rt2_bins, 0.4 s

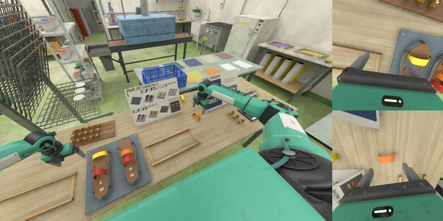R 586 -494 916, 0 0 -100, -98 -18 0, 86. L 539 357 901, 0 0 -100, 3 -100 0, 105. Base. Head -23 46. Camera 129 -32 1525, 64 -27 -72, -39 -92 0

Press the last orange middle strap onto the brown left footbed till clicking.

0 129 122 110 129 127 124 55 128 128 128 128 128 128 12 128 128 128 128 128
